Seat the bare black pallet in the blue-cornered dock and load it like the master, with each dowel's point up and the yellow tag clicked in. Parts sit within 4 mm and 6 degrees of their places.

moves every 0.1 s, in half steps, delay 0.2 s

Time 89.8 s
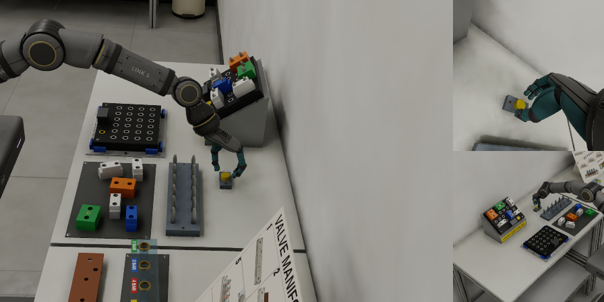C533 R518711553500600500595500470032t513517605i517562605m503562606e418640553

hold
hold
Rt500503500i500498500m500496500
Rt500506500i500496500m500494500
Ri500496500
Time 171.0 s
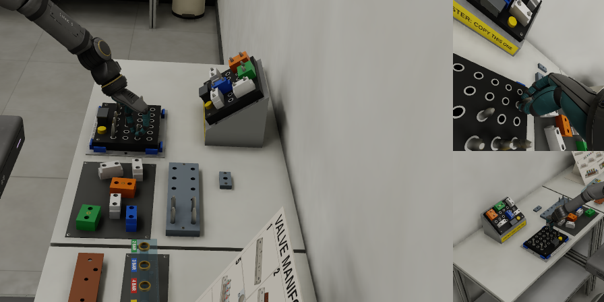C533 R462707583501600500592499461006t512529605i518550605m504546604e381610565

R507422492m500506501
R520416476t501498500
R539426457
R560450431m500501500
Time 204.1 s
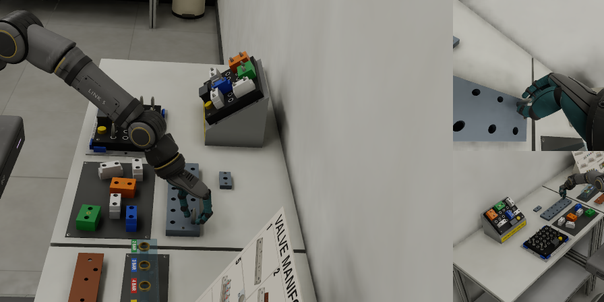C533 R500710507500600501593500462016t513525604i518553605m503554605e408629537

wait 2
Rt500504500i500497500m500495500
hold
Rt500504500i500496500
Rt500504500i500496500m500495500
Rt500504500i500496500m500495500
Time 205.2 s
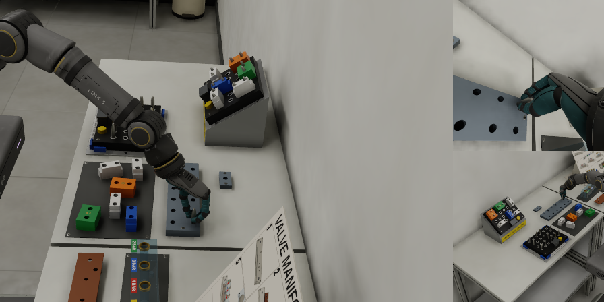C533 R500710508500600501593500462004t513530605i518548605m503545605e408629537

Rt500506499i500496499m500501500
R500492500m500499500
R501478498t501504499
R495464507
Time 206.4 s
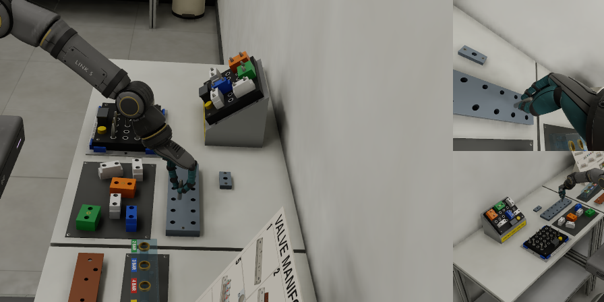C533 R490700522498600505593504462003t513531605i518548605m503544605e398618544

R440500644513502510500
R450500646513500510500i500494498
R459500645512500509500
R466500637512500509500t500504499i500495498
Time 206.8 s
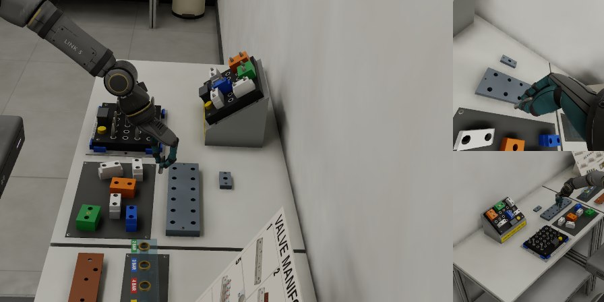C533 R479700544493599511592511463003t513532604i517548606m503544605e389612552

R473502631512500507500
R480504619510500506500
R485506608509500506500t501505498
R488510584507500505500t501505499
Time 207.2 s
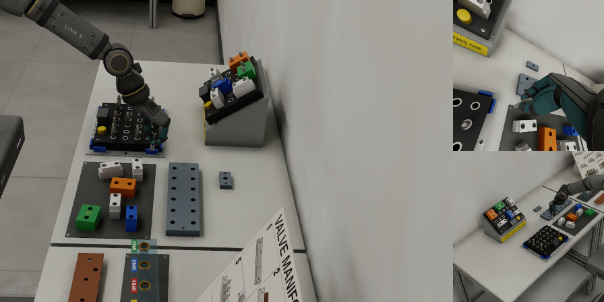C533 R473700566489598517591517463003t512531605i518548606m503544605e385611557

R494516553
R496518526
hold
R499506502502500501500
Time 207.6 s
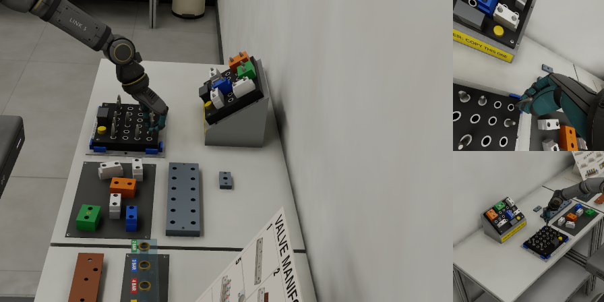C533 R471701581486597521591521464003t512531605i518548605m503544605e386612561

hold
R501500498
hold
hold
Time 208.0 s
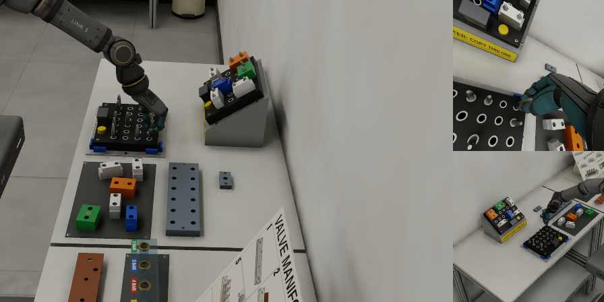C533 R470703583486597522591521464003t512531605i518548605m503544605e387612562

hold
hold
hold
R501500496
Rt502505498
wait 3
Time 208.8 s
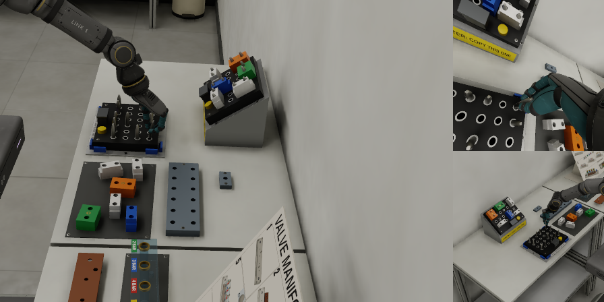C533 R470703582486596522591522464003t512531605i518548605m503544605e387612562

R499502497499500497500
R500504496497500497500
R500506494
R500506494497500497500
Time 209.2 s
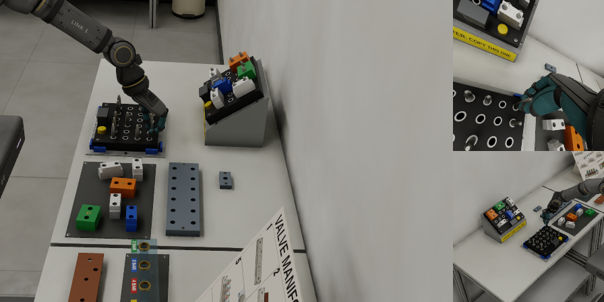C533 R470703582486597522591521464003t513531604i518548605m503544605e387612562

R498504499490500494500
R496504505479500487500
R491502512469500481500
R490504515464500477500
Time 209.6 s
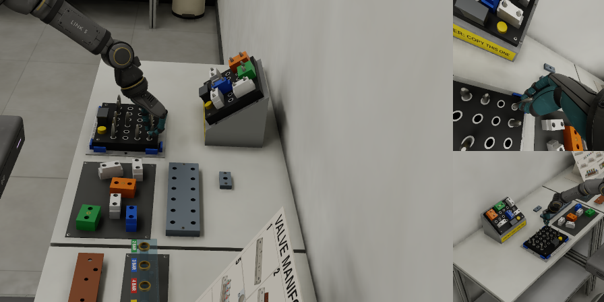C533 R470704582489598518591517463003t513531604i518548605m503544605e387612562

R492504514471500480500
R496508511482500486500
R500510506t501506498i500495498
R499514502
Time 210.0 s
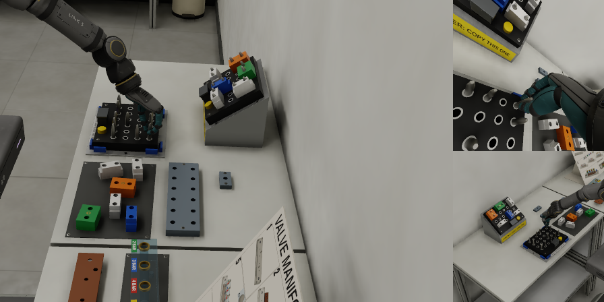C533 R469705583500600502592501462003t513531604i518548605m503544605e383612569

R500510500498500499500
Rt501505499i499496499
hold
hold
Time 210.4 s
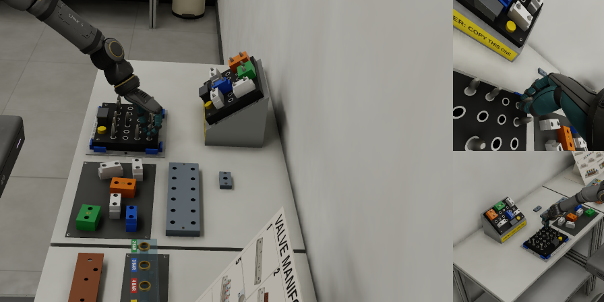C533 R469707584502600499592498462002t513531604i518548605m503544605e383613572

Rt502505499m500500501
hold
Rt501504499i500497499
Rt500501500i500499500m500500499
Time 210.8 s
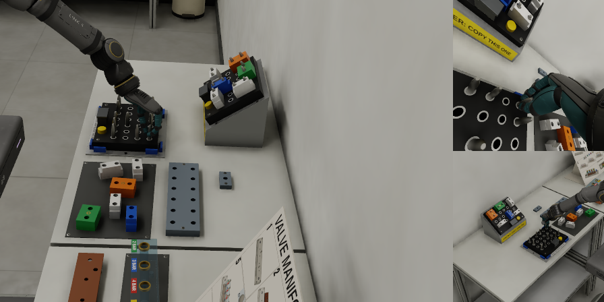C533 R469707584502600499592498462003t513531605i518548606m503544605e383613572

R501498498t500499500i500501500
Rt500499500i500501500m500502499
R501494498t500498500i500502500m500503500
R501484498t500497500i500503500m500503500
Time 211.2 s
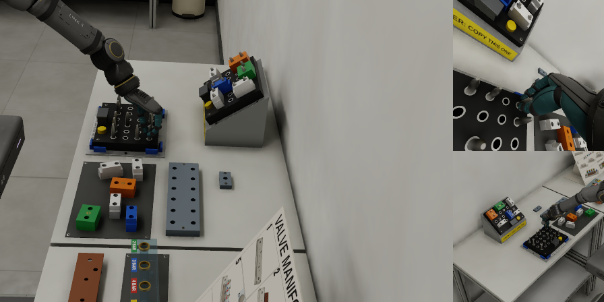C533 R469707584502600499592498462004t512530605i518549606m503544605e383613572

R501468498t500494500i500506500m500508501
R501442496t500490499i500510499m500513500
R503420488500498500500
R507416466500494500500t500494500
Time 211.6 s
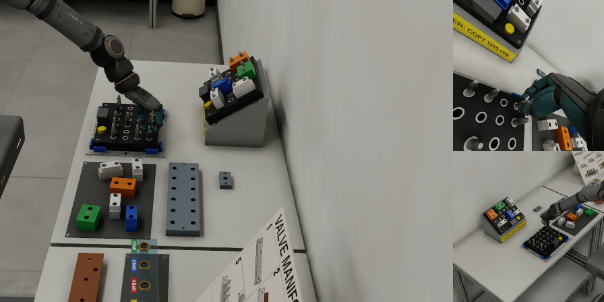C533 R469704584502600499592498462014t512526605i518553606m503550605e383613571

R509426439500488500500i500502500
R515452405500484500500
R516474379499478502500
R516488362499476502500
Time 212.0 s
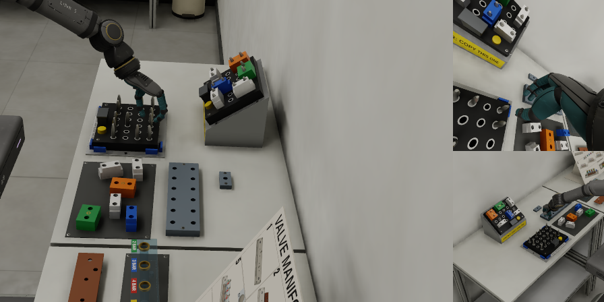C533 R470692578502600499594498465029t512518605i518560605m503559605e378609564

R514496353499474502500
R508498350500474500500
R503498348500472500500
R496498348500472500500
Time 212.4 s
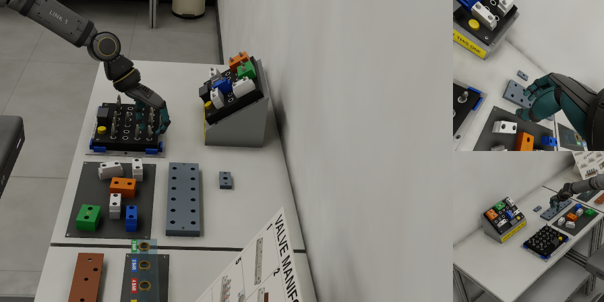C533 R473690557500600499597499478029t512518605i518560605m503560605e376608557

R491498350500472500500
R485498350500472500500
R481500354500472500500
R479508364500474500500
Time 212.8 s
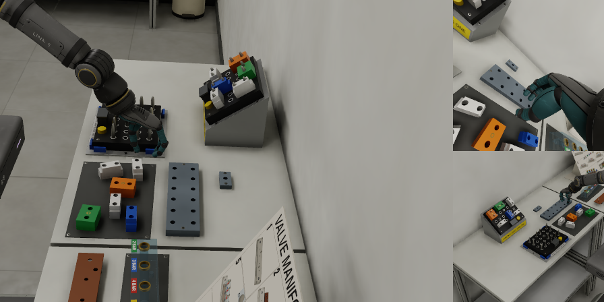C533 R472690534500600500600500492029t512518605i518560605m503560605e377608550

R477524379498478499500
R481550408498482499500
R487572436498488499500
R493572465
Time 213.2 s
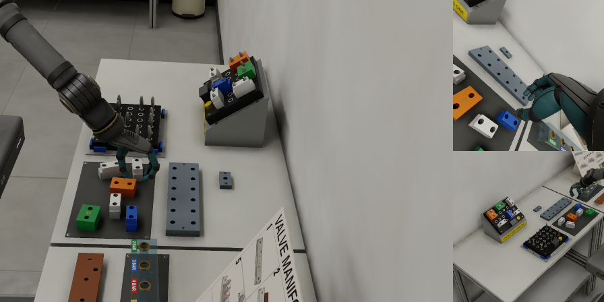C533 R469692513500600500600500506029t512518605i518560605m503560605e381609542

R498560484
R499536493500498500500
hold
hold
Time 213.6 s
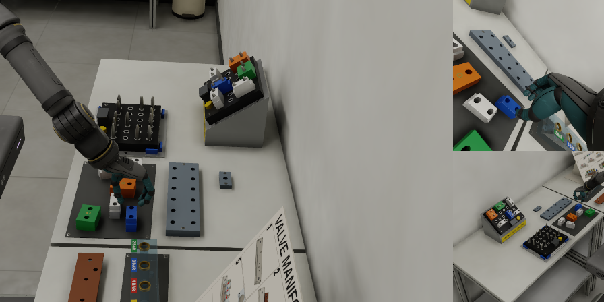C533 R468702507500600500600500510029t512518605i518560605m503560605e386612537

R500502500
hold
hold
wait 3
R499500502
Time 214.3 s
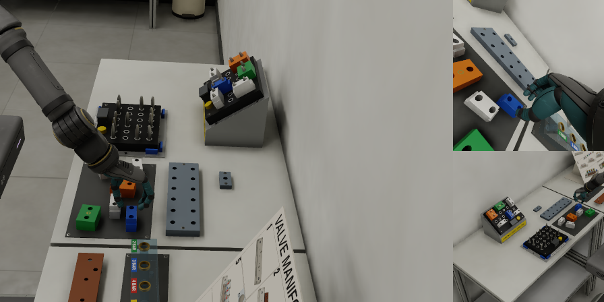C533 R467704507500600500599500510029t512518605i518560605m503560605e387613536

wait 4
R502508501
R502516501
R504532501500502500500
R504542501
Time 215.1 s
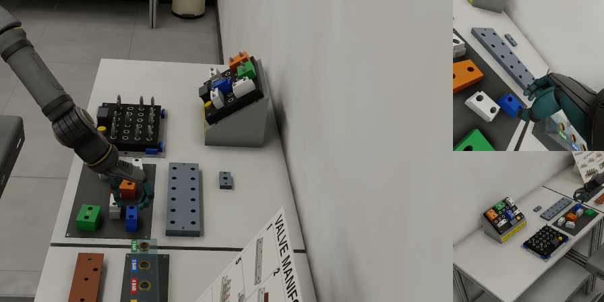C533 R467704507500600500599500510029t512518605i518560605m503560605e387613536

R502542501
R500534500
R500522500
hold
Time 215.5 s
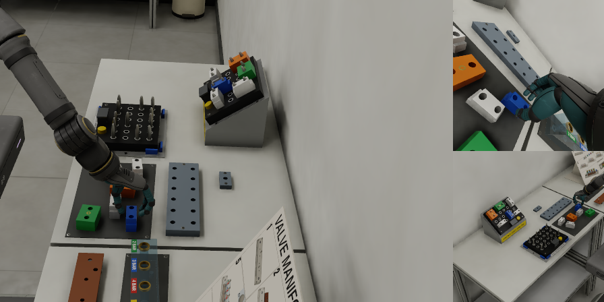C533 R468710508500600500600500509029t512518605i518560605m503560605e389615534

hold
hold
hold
Rt501507499i500496500m501496500
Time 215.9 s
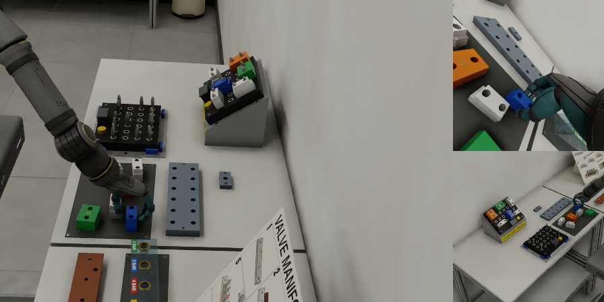C533 R468712508500600500600500509029t512518605i518560605m503560605e390615533

Rt501507499
Rt500506500i500496500m500496500
Rt500504500i500496500m500496500
Rt500498500i500496500m500501500
Rt500502500i500499500m500499500
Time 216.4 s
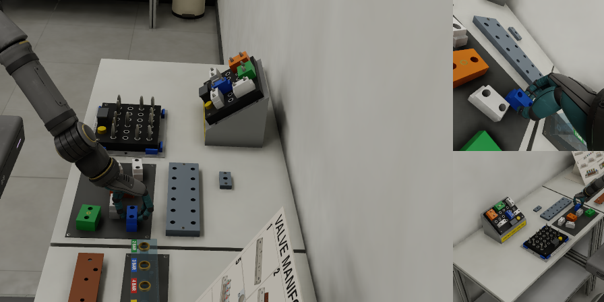C533 R468712508500600500600500509021t513523604i518557605m504556605e390615533

Rt501508498i499497499m500498499
Rt501514496i499494498m500496499
R501492498
R501478498t501513496i500491497m500495498
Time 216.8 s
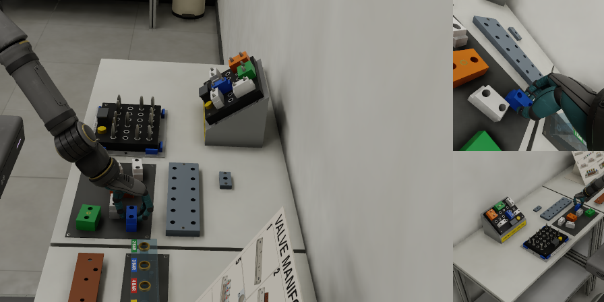C533 R468712508500600500600500509020t513523605i518555605m503556605e390615533

R499452504500498500500
R496422511500494500500
R487402533500484500500i500492498
R474396559500470500500
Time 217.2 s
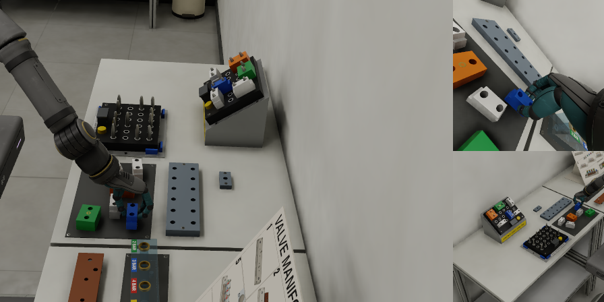C533 R468710508500600500600500510018t513525604i518555605m503555605e389614534

R462410590502454501500
R450438614502442501500
R447466632501434503500
R448486641501430503500
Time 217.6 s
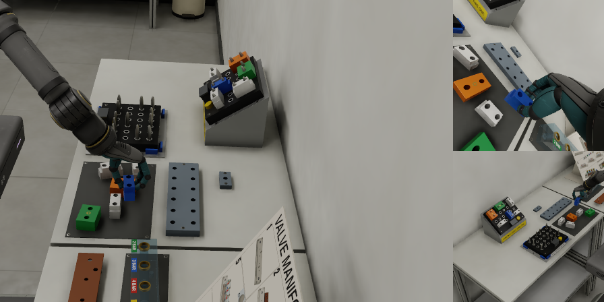C533 R465694515501600500597500522018t513525604i518555605m503555605e380609540

R452494647502426501500
R458498649502424501500
R463500651502424501500
R471500652500426500500
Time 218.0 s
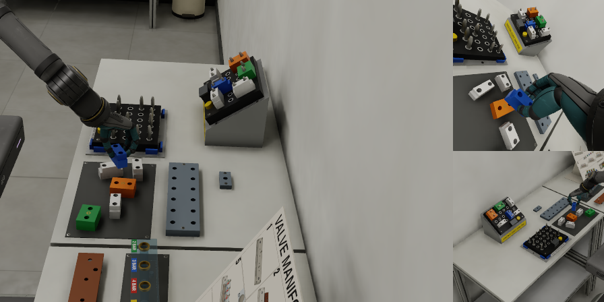C533 R456690536500600500583500555018t513525604i518555605m503555605e372607545

R479502655502426501500
R485500656502426501500
R493502652502426501500
R498502650502428501500
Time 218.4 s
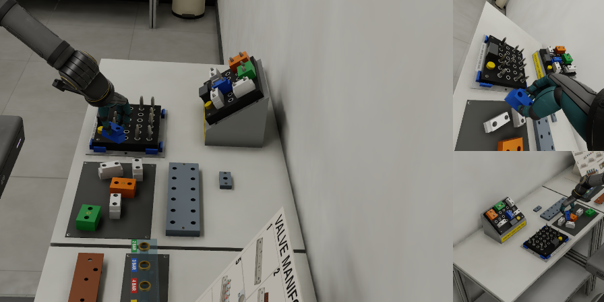C533 R451690560500600499555500584018t513525604i518555605m503555605e371606548

R502504641502434501500
R505510627500442500500
R505516601500454500500
R502522570500468500500
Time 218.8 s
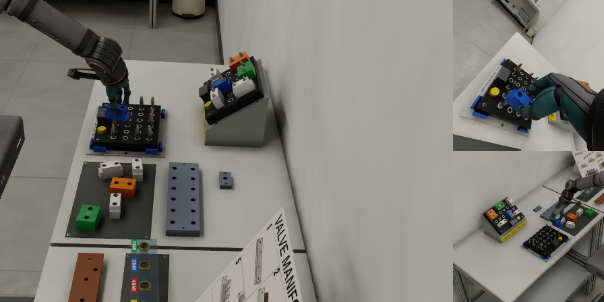C533 R450690583500600500518500598018t513525604i518555605m503555605e379608550

R501522539503482499500
R501514518503490499500
hold
hold
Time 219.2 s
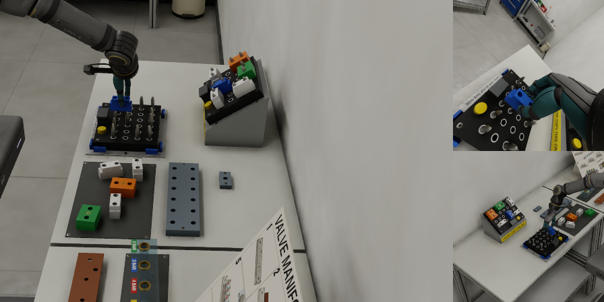C533 R450693597500600499497501600018t513525604i518555605m503555605e387611551

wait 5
R501498496
Rt500512497
hold
R501500498
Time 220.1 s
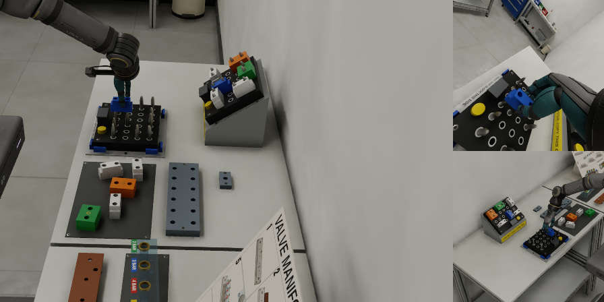C533 R451694598500600500495500600018t513525604i518555605m503555605e388612551

hold
hold
R501506498500502500500
R499512497500504500500
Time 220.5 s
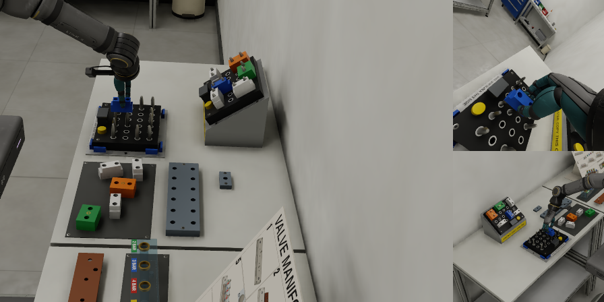C533 R451694598500600500495500600018t512525604i518555605m503555605e388612551

R499524497
R501532498
R501544498
R501548498
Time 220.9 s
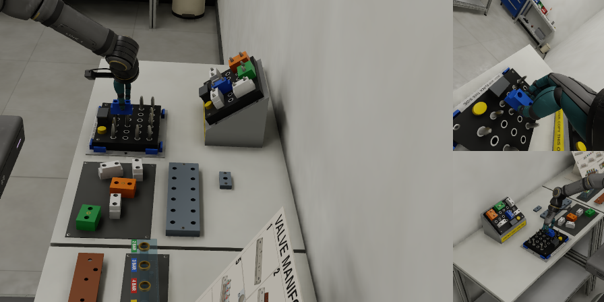C533 R451697597500600500497500600018t512525604i518555605m503555605e389612551

R501544498
R501532498
R501518498
R501508498
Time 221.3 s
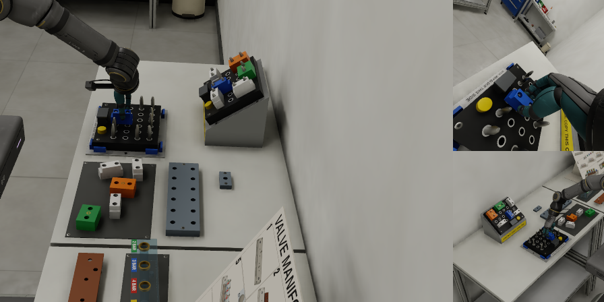C533 R451704597500600500497500600018t512525604i518555605m503555605e392614551

hold
hold
hold
Rt500506499i499496499m500498500
Rt500499500i500499500m500499500
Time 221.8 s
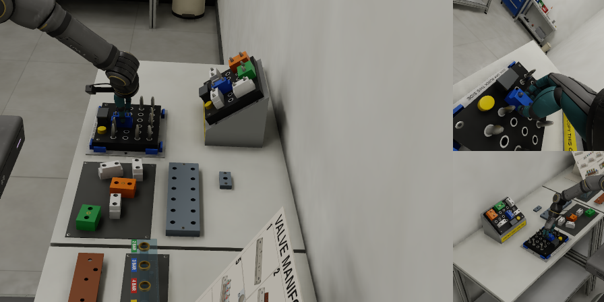C533 R451706597500600500497500600018t512525604i518555605m503555605e393614551

Ri500501500m500501500
Rt500499500i500502500m500502500
Rt500499500i500503500m500503500
Rt500497500i500503500m500503500
Ri500503500m500503500
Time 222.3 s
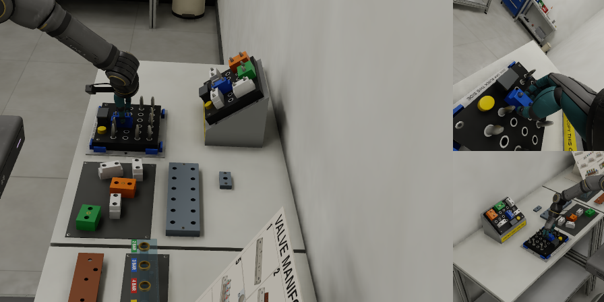C533 R451705597500600500497500600021t512523605i518556605m503557605e393614551

Rt500496500m500501500
hold
hold
R500498500
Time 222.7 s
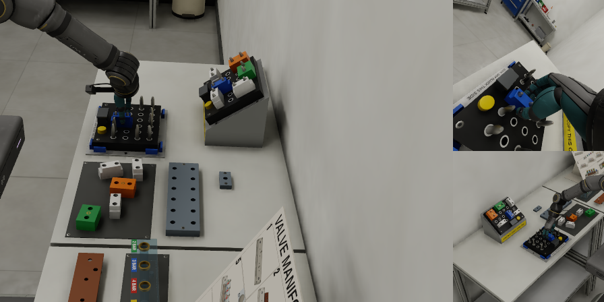C533 R451705597500600500497500600028t512520605i518560605m503560605e393614551

R500496500
R500486500m500501500
R501474498
R498462488500498500500
R492452471500494500500
